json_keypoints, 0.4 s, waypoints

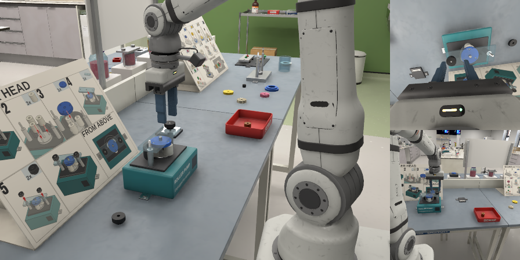R 429 -158 155, 0 0 -100, 12 99 0, 43. Camera 103 647 484, 28 -88 -39, -95 -30 -1
{"arm": {"points": [429.2, -158.1, 274.6, 425.3, -189.8, 154.6, 433.2, -127.0, 154.5]}}

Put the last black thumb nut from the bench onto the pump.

{"arm": {"points": [438.1, -65.8, 297.4, 451.3, -95.2, 177.6, 424.1, -38.0, 177.3]}}
